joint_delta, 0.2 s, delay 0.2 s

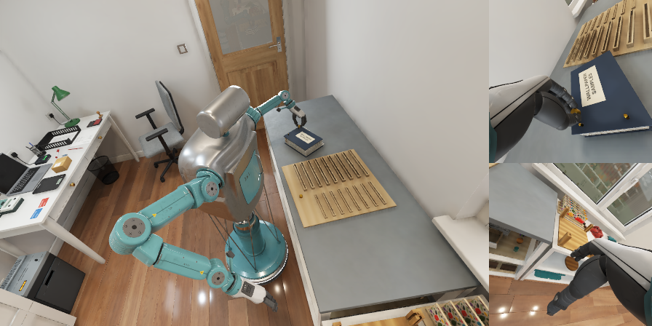R joints 29 121 -63 130 44 -14 60, 322 -467 163, 0 0 -100, 100 0 0, 96, tips 15 -12 123, 21 106 124, 4 106 125. L joints -34 40 67 94 83 -82 -52, 214 621 108, -1 -1 -100, -98 19 0, 10, tips 16 -33 124, 21 -59 125, 4 -58 126. Torso joints 327. Base. Camera 549 -661 1076, -40 61 -68, 91 37 -20

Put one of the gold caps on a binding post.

R500500500500500500500500 L500498507459508501445490t500495499i500503499m500505498 B500500500
